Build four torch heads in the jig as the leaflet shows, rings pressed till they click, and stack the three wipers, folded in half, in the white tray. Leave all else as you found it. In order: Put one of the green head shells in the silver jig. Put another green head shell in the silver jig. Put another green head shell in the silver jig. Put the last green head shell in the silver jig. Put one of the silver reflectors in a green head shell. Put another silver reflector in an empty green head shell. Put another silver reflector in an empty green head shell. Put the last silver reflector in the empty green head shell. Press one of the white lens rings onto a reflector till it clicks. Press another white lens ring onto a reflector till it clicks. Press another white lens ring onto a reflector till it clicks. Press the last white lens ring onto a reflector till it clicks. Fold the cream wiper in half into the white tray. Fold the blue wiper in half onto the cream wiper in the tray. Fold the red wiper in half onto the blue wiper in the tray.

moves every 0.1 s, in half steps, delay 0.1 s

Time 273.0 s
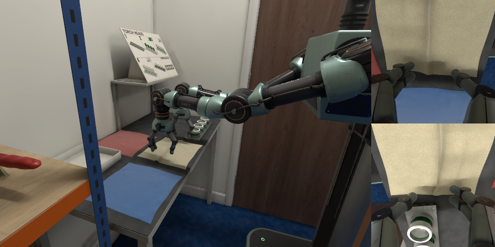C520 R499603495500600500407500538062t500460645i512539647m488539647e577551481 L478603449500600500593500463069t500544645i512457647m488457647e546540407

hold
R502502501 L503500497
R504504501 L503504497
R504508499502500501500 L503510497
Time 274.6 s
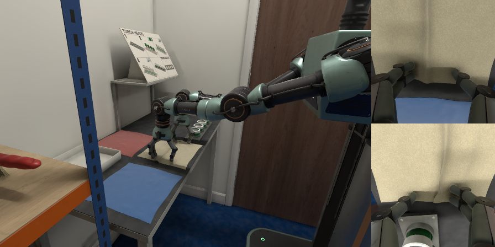C520 R499612495499600501407499537062t500460645i512539647m488539647e579553481 L478612449499600500593501463069t500544645i512457647m488457647e545538406

L503500497
R502502499
Ri500500499 L505500497
hold
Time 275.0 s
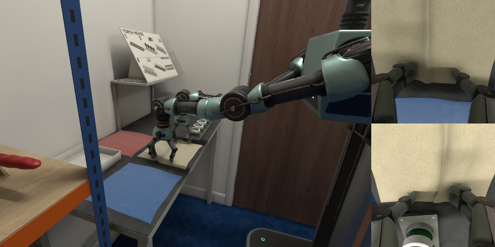C520 R499612495499600501407499537062t500460645i512539647m488539647e579553481 L478612449499600500593501463069t500544645i512457647m488457647e545537406

hold
Rt500508500i500492500m500492500 Lt500491500i500508500m500508500
Rt500512500i500488500m500488500 Lt500488500i500512500m500512500
Lt500488500i500512500
Rt500512500i500488500m500488500 Lt500488500i500512500m500512500
Rt500512500i500489501m500487500 Lt500488500i500512500m500512500
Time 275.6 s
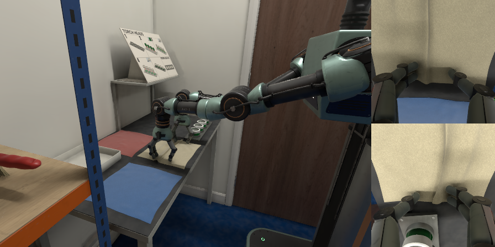C520 R499612495499600501407498537047t500467646i512530646m488533647e579553481 L478612449499600501593501463054t500536646i512466647m488464647e545537406

Rt500506499i500497500m500495499 Lt500488500i500511500m500512500
Rt500518494i500488497m500485496 Lt500495500i500506500m500511500
Rt500529488i500479492m500476492 Lt500494500i500504500m500506500
Rt500529486i500477491m500475491 Lt500498499m500502499
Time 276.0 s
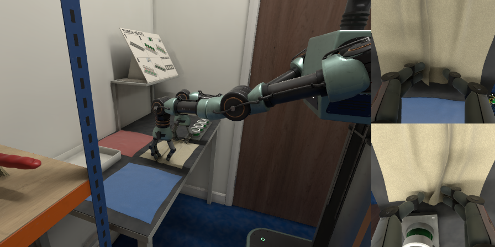C520 R499612495499600501407499537029t500477645i512521646m488525646e579553481 L478612449499600500593501463033t500526646i512478647m488474647e545537406

Rt500520490i500482493m500481493 Lt500486496i500510497m500510497
Rt500510497i500489497m500489497 Lt500476491i500518494m500518494
Rt500504500i500494499m500494499 Lt500476490i500517493m500518494
Rt500500502i500498501m500498501 Lt500486494i500511496m500512496
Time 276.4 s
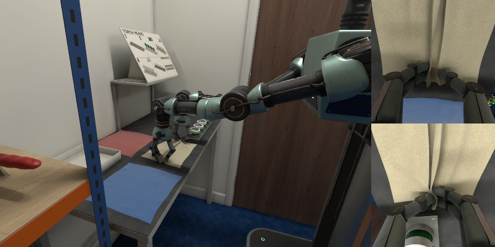C520 R499612495499600501407499537000t500495639i512508643m488510642e579553481 L478612449499600500593501463015t500515643i512486645m488482645e545537406

Rt500497503i500500501m500500501 Lt500499501i500503500m500503500
Rt500496503i500501501m500501501 Lt500504503i500500502m500498502
Rt500496503i500501501m500502501 Lt500505504i500498502m500496503
Rt500496502i500501501 Lt500505503i500497502
Rt500496502i500502501m500502501 Lt500504503i500497502
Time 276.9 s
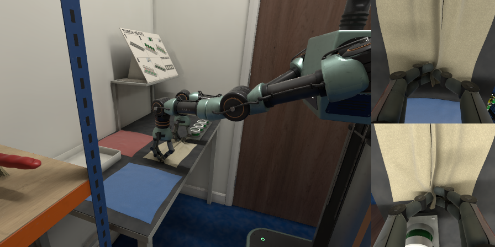C520 R499612495499600501407499537000t500492642i512509645m488510644e579553481 L478613449499600500593501463001t500508641i512492644m488489644e545538406

Rt500496502m500502501 Lt500503502m500498501
Ri500502501 Lt500503501
Rt500497501m500502501 Lt500502501m500498501
hold
Rt500505498i500495498m500495499 Lt500493498i500505498m500504499
Rt500515493i500487495m500488495 Lt500484492i500513494m500512495
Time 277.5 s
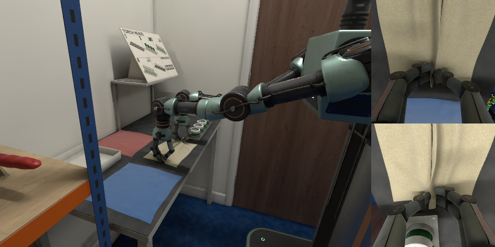C520 R499612495499600501407499537004t500489644i512510646m488512645e579553481 L478612449499600500593501463007t500512644i512490646m488487645e545537406

Rt500524486i500480490m500480491 Lt500475485i500520490m500520491
Rt500523487i500482491m500481491 Lt500478487i500519491m500518492
Rt500522487 Lt500480488
Li500517492
Ri500482491 Lt500480488
Li500518491m500516492
hold
Rt500513492i500490495m500490495 Lt500487493i500510495m500509496
Rt500487502i500515502m500514502 Lt500511502i500487502m500487502
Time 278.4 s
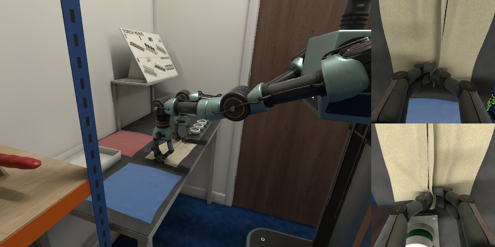C520 R499612495499600501407499537000t500493642i512507644m488508644e579553481 L478612449499600500593501463000t500506642i512494644m488493644e545537406

Rt500461504i500538503m500535503 Lt500534504i500467503m500471503
Rt500460504i500538503m500543502 Lt500539504i500460503m500463503
Rt500458501i500538501m500540501 Lt500534502i500467501m500465501
Rt500468497i500530497m500530497 Lt500524499i500478499m500473498
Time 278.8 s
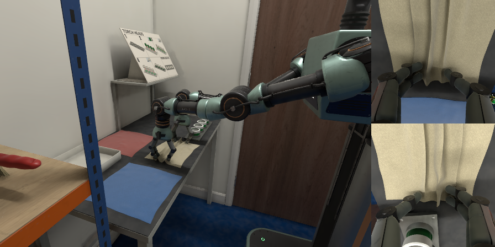C520 R499612495499600501407498537057t500464646i512537648m488539648e579553481 L478612449499600501593501463051t500535646i512466647m488467647e545537406

Rt500474496i500518497m500518496 Lt500517498i500487498m500480497
Rt500483497i500512498m500505499 Lt500512498i500495499m500486498
Rm500496501 Lt500506499i500498500m500494499
Rt500505502m500495502 Lt500493501i500504501m500506502
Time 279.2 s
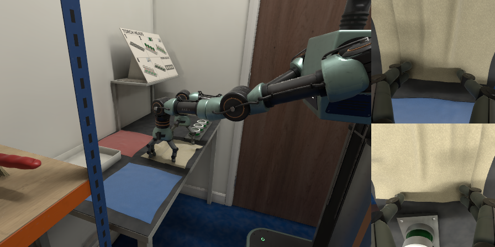C520 R499612495499600501407499537106t500435643i512557645m488560645e579553481 L478612449499600500593501463090t500555644i512452646m488444645e545538406

Rt500517503i500494501m500493502 Lt500483501i500509501m500515502
Rt500525503i500486502m500488502 Lt500476500i500515500m500520501
Rt500533499i500477501m500480501 Lt500473497i500520498m500522499
R502500501t500540495i500472499m500473499 L505500497500500500500t500482497i500514498m500515499
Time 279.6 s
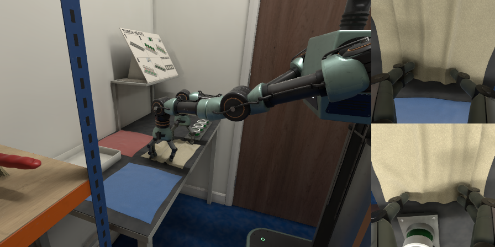C520 R499612495499600501407499537087t500447645i512551646m488552647e579553481 L478612449499600501593501463061t500538645i512461646m488457646e545538406

Rt500531495 Lt500486497i500514498m500515498
Rt500515497i500488499m500487499 Lt500494500i500509500m500511499
Rt500511498i500486498m500483497 Lt500499502i500505501m500508500
Rt500504501i500492499m500488498
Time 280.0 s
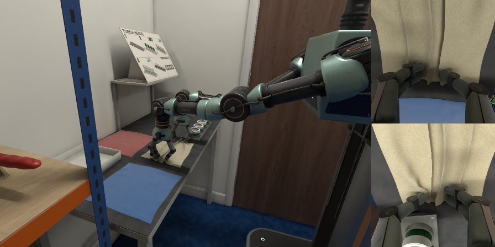C520 R499612495499600501407498537032t500481641i512527645m488533646e579553481 L478613449499600501593501463030t500521642i512476645m488472645e545538406

Rt500501502i500495500m500492499
Ri500499501m500497501
Rt500497502m500500501 Lt500502501m500502501
Ri500500501m500500501
Rt500498502 Lt500502501i500500501
R502498499t500497502i500501501 L505498497t500502501i500499501
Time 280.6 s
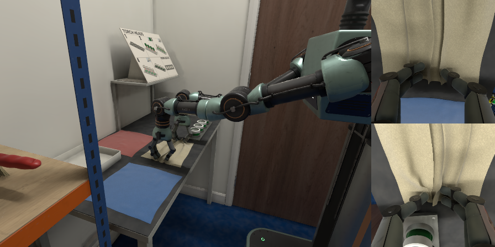C520 R499612495499600501407499537022t500483644i512521646m488523646e579553481 L478612449499600501593502463031t500523645i512477646m488473646e545538406

R502496499t500495502i500503501m500501501 L505496497t500503501i500498501m500501500
R502490499t500492501i500504501m500502501 L505490497t500504500i500497500
R502484499t500492501 L507484496502500501500t500504500m500501500
R504478499498500501500 L505478497m500499500
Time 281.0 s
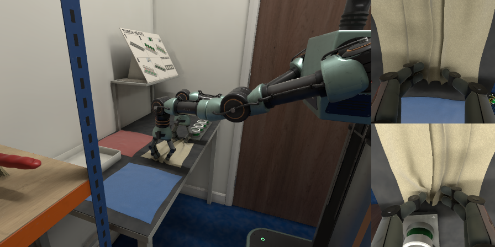C520 R499611495499600501407499537029t500477645i512523647m488524646e579553481 L478611449499600501593501463035t500526645i512475647m488473647e545538406

R504474499 L505476497502500501500m500499500
R504476501499500502500 L503476497
R502480501 L503480497
R502484499 L502484499
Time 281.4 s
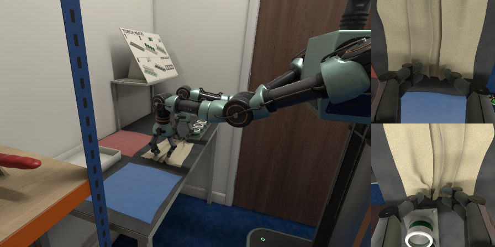C520 R500606495498600500407498537033t500474646i512524647m488524647e579553480 L479607449499600502593502463038t500528645i512473646m488473647e547542406

R501488498 L504490499
L504494499502500501500
L502496499
hold
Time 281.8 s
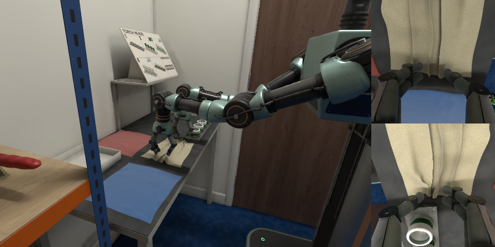C520 R499605495498600500407498537033t500474646i512524647m488524647e579553480 L479606449499600503593502463038t500528645i512473646m488473647e548543406

hold
R502498501498500501500t500499500i500502500m500502500 L505498497502500499500t500502500i500497500m500498500
R500498500497500503500t500490500i500510500m500510500 L505498495506500500500t500511500i500489500m500490500
R498500501496500507500t500482500i500518500m500518500 L508500494510500501500t500519500i500481500m500482500
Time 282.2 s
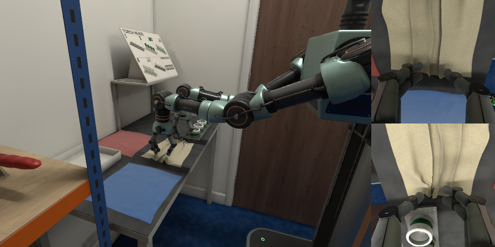C520 R499605495497600499407498537035t500473646i512525647m488525647e579553480 L479605449499600504593502463040t500529645i512472646m488472647e548543405

R493500502494500509500t500475500i500525500m500525500 L508500492516498500500t500525500i500475500m500475500
R493504504491502510500t500473500i500528500m500528500 L511500489521498499500t500527500i500472500m500472500
R491506504491502512500t500477500i500526500m500526500 L511502489521500499500t500521500i500477500m500477500
R493508502493500512500t500484499i500517499 L509508490519500499500t500514500
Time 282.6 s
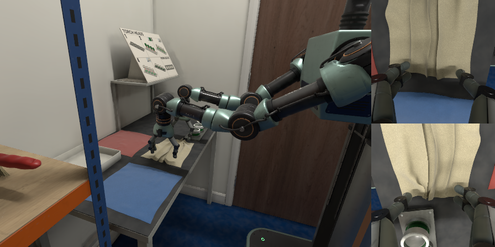C520 R497606496491599494408494538089t500446646i512552648m488552647e580555482 L480606447499599517593507464095t500557646i512444647m488444647e552551402

R493508502495500509500t500490499i500509499m500509499 L508510492515500500500
R498512499497500505500 L507510496510500501500
R501512498t500497500 L505510497
R502508499t500499500 L505508497
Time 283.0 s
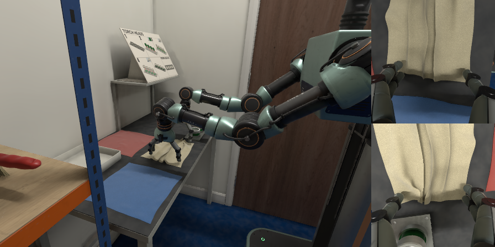C520 R495608496485598490408490538114t500433645i512565647m488565647e582556484 L481608446499597526593511465115t500567646i512435647m488435647e554557397

R502504501 L504504499
Rt500501500
R502498499
hold
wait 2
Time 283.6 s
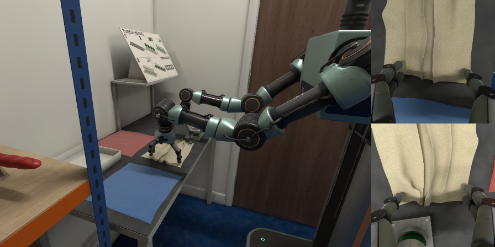C520 R496610496485598490408490538115t500433645i512565647m488565647e582557484 L482609446499597526593511465115t500567646i512435647m488435647e555558397

hold
L500498500
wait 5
R502500499 L502500501
L502502501
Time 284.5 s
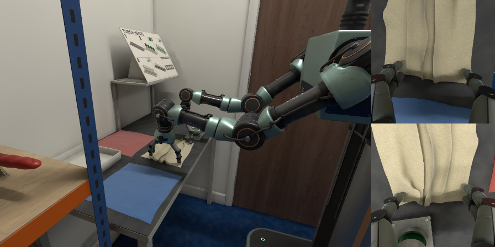C520 R495610496485598490408490538115t500433645i512565647m488565647e582557484 L481610446499597526593511465115t500567646i512435647m488435647e554558397

R502502501 L502502499
R502502501 L502502499
L502502499
R504500499
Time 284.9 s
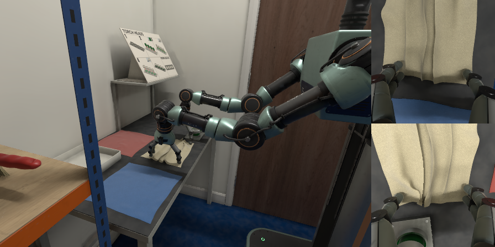C520 R495610496485598490408490538115t500433645i512565647m488565647e582557484 L481611446499597526593511465115t500567646i512435647m488435647e554558397

L502500499
R502500499
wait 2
R504500499
R507500498499500502500t500499500 L504500499502500501500
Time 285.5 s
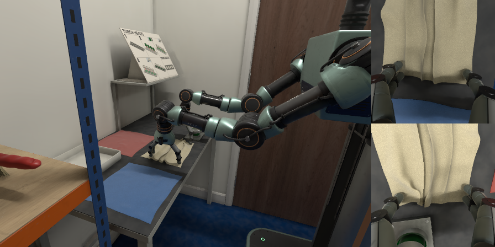C520 R496611496485598490408490538114t500434645i512565647m488565647e582557484 L481611446499597526593510465115t500567646i512435647m488435647e554557397

R511500497 L509500498
R516500496 L511500497502500499500t500500499
R519500493498500501500t500498500 L514502495
R521500491 L514500493502500501500
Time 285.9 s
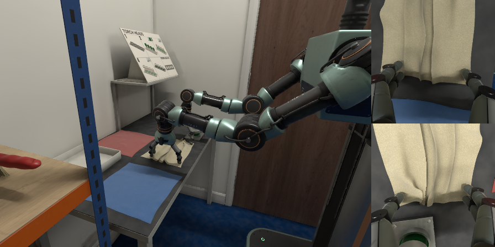C520 R497610496485598490408490538113t500435646i512565647m488565647e584559483 L483611446500596527593510465113t500565646i512435647m488435647e555558397

R523500492t500497500 L516500494504500501500
R523500492 L516500494504500499500t500502500
R523500492498500501500t500497499 L514500493t500503500
R522502494 L514500495502500501500
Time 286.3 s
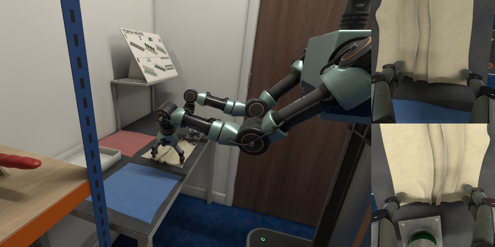C520 R501610494484598488408490539114t500434646i512565647m488565647e588563482 L485611445500596529593510466113t500565645i512435647m488435647e558561395

R518502494 L514500495502500501500t500503500
R516500494 L513500497502500499500
R514500495499500502500 L509500496
L505500497502500501500
